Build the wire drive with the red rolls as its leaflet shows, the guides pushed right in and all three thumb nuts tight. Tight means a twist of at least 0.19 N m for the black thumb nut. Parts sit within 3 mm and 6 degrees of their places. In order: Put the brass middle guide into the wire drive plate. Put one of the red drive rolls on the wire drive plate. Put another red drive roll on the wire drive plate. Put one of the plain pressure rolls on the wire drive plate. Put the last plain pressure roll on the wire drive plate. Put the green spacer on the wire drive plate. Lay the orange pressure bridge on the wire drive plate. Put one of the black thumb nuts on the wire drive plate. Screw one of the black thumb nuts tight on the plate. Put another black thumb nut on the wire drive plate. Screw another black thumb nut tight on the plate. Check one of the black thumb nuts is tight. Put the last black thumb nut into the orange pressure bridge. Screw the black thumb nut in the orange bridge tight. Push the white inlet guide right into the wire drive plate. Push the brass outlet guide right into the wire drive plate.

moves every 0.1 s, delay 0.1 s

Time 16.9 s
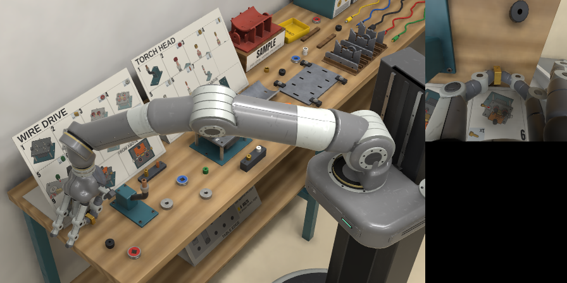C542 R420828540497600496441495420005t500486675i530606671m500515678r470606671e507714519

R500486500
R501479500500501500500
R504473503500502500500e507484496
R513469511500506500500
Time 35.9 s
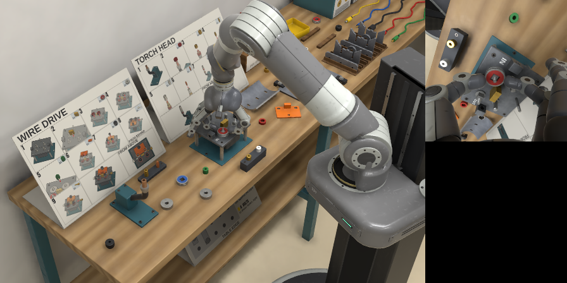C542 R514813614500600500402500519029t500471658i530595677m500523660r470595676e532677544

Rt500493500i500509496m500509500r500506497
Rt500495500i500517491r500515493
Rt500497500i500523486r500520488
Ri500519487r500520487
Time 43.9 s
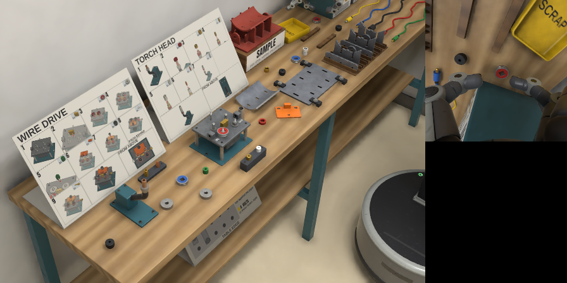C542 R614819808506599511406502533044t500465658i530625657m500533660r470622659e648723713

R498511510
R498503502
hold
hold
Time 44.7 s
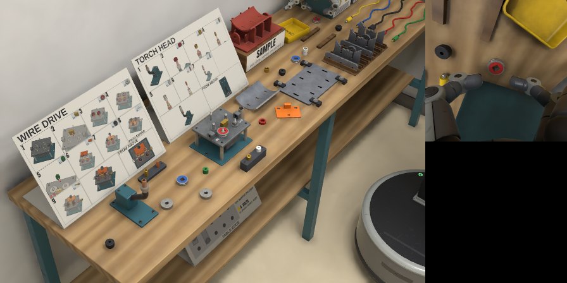C542 R613825814505599513406500535044t500465658i530625657m500533660r470622659e650730719

R500522501500498500500e499514501
R500516500
R500508500
R500502500
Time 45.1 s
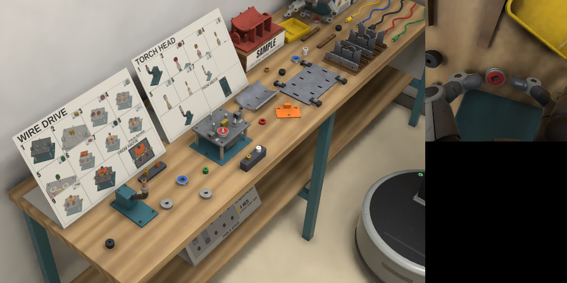C542 R613833814505599513406501534044t500465658i530625657m500533660r470622659e650735720

hold
hold
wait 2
R501500501
hold
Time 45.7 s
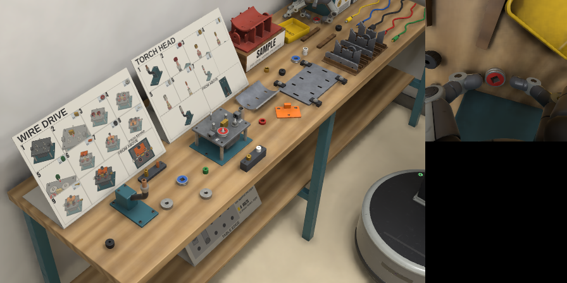C542 R613834814505599513406500534044t500465658i530625657m500533660r470622659e650736720

R501500501
hold
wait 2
Rt500507500m500495500r500503497
hold
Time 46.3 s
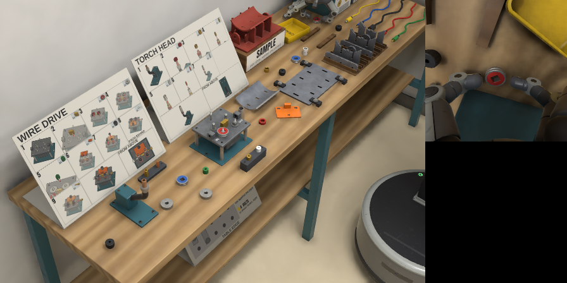C542 R613834815505599513406500534044t500465658i530625657m500533660r470622659e650736721

Rm500495500
Rt500504500m500495500r500503497
Rt500498500m500495500
Rm500495500
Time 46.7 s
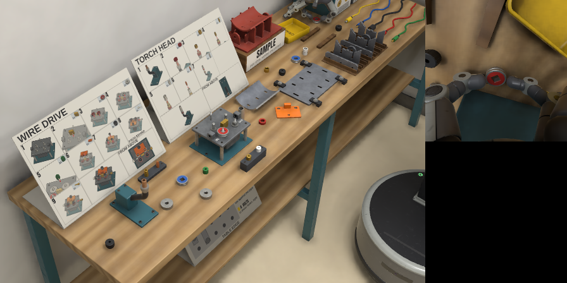C542 R613834815505599513406500534032t500472658i530625657m500527660r470621660e650736721

Rt500499499m500498499
Rt500502499i500496503m500496498r500502498
R500498500i500493506r500499500
R500495500t500504499i500493506m500496499r500499501
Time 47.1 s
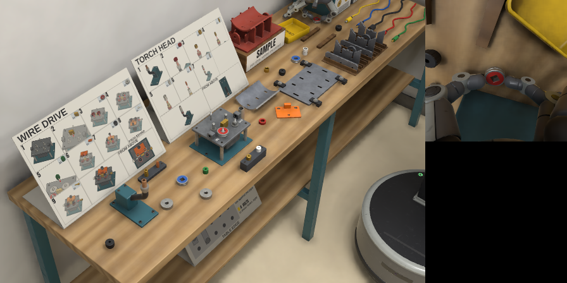C542 R613834815505599513406500534030t500470658i530624658m500524660r470620661e650736721

R500492500t500504499i500494505m500496499
R500488499t500505498i500493505m500495498r500500499
R500485499t500505498i500493505m500493497r500499501
R500482500t500506498i500493505m500492497r500497502
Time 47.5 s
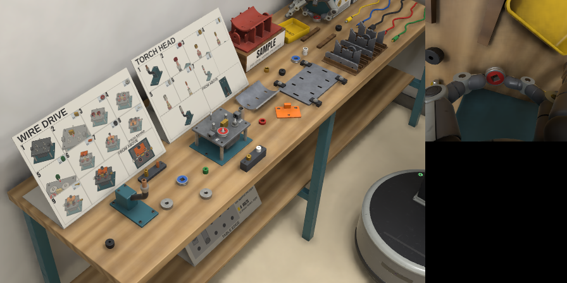C542 R613830815505599513406500534029t500471658i530616664m500524660r470618663e650734720

R501478500i500492505m500491497r500493505
R502474499t500507497m500490496r500495503
R507471491t500507497i500494503m500489495r500499500
R516469480t500508497i500493503m500488495r500503498
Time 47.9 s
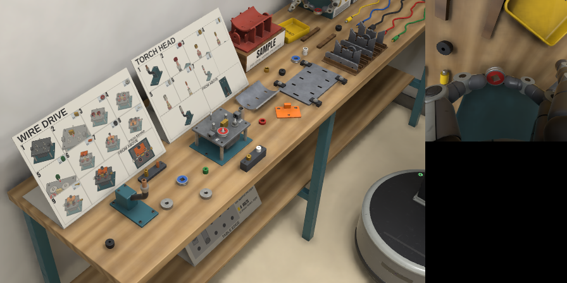C542 R613821815505599513406500534028t500472658i530607670m500524660r470608670e651728719

R525471471t500509496i500493504m500487494r500503498e493456465
R531477466i500494504r500503498e496457462
R533482463i500495503r500501499e500459463
R533483462e504461465
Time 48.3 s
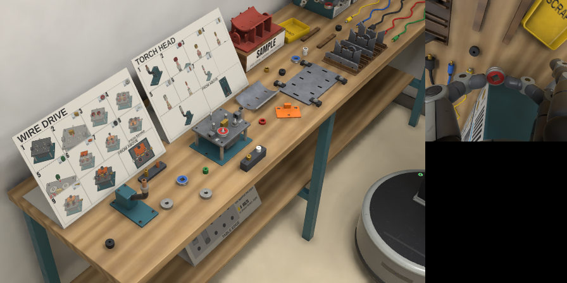C542 R623809803504599514406499534028t500472659i530600674m500524660r470607671e649709705

R533483462e508463467
R533483463e510467469
R529486468i500498500e511472473
R523489474499500499500e510478480
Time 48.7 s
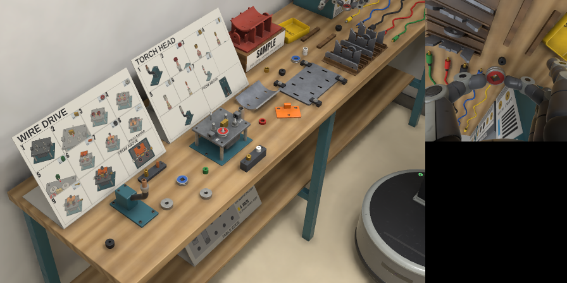C542 R638802787504599514406499534028t500472659i530596676m500524660r470603673e652692690

R515493483e506487487
R507497493
hold
R500500501
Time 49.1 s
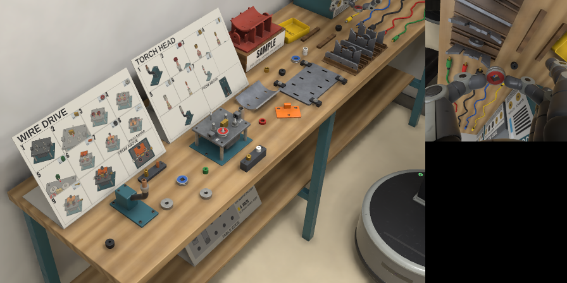C542 R645798779504599513406499533028t500472659i530594676m500524660r470603673e656685683

hold
B502500500
B507500501
B516500501
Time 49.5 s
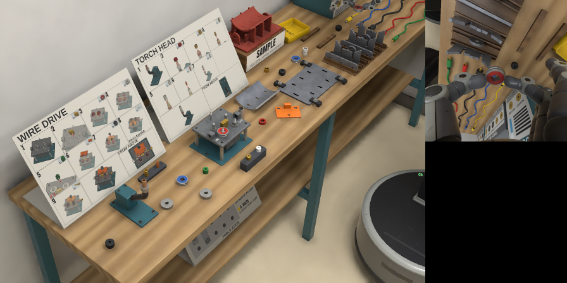C542 R645799779505599513406500534028t500472659i530594676m500524660r470603673e655685683

B525500502
B532500503
B539500503
B546500504
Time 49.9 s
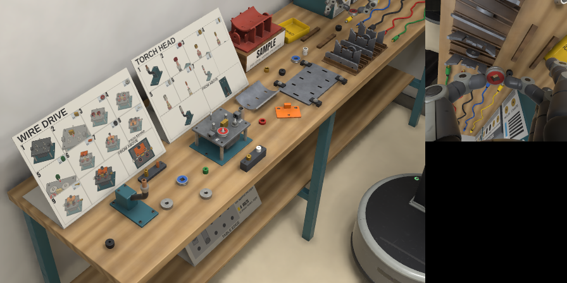C542 R638799771505599513406500533028t500472659i530594676m500524660r470603673e649685675

B553500505
B558500505
B562500505
B565500506
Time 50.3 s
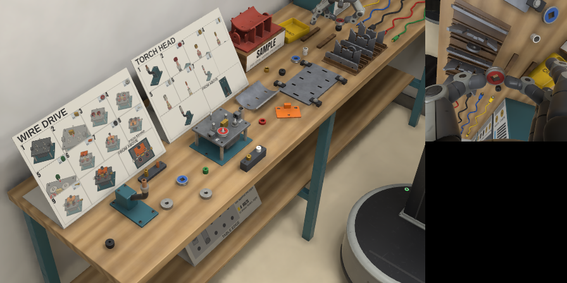C542 R622799753504599513405500532028t500472659i530594676m500524660r470603673e634685657

B568501506
B569501506
B570500504
B569500504
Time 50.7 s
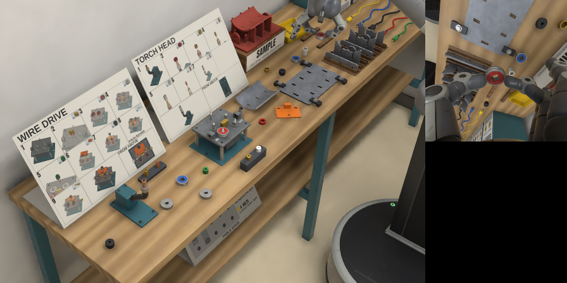C542 R600799728504599513405500530028t500472659i530594676m500524660r470603673e615685632

B567500506
B564501506
B560501506
B555500503
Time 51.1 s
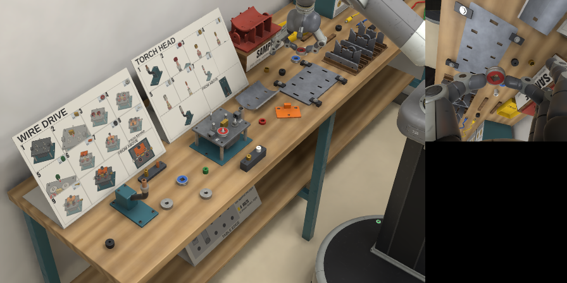C542 R580799703504599513404500528028t500472659i530594676m500524660r470603673e596685608

B550500502
B544500504
B536500503
B529500502
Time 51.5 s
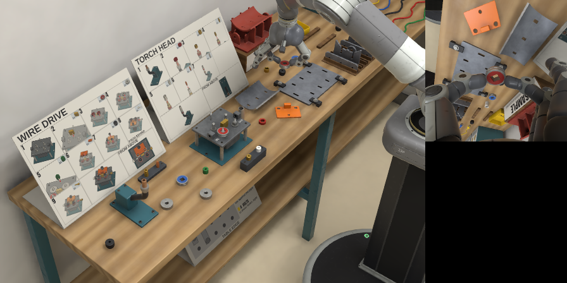C542 R565799684504599513404500527028t500472659i530594676m500524660r470603673e582685589

B521500502
B513500502
hold
hold
